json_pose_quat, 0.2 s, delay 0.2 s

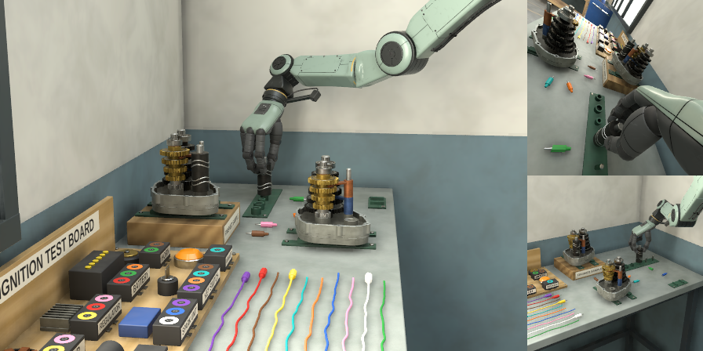R 663 -224 93, 0 0 -100, 48 88 0, 25, tips 19 33 148, 32 77 150, 8 78 150, -13 50 69. Base. Camera 430 1606 457, 12 -97 -21, -99 -13 0
{"arm": {"position": [0.663, -0.224, 0.093], "rotation": [0.001, 0.250, 0.968, 0.002], "gripper": 0.025, "thumb": [0.019, 0.033, 0.148], "index": [0.032, 0.077, 0.150], "middle": [0.008, 0.078, 0.150], "ring": [-0.013, 0.050, 0.069]}, "base": [0.000, 0.000, 0.000]}

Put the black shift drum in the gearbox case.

{"arm": {"position": [0.663, -0.223, 0.102], "gripper": 0.010, "thumb": [0.026, 0.080, 0.126], "index": [0.027, 0.052, 0.140], "middle": [0.007, 0.054, 0.139], "ring": [-0.013, 0.051, 0.067]}}
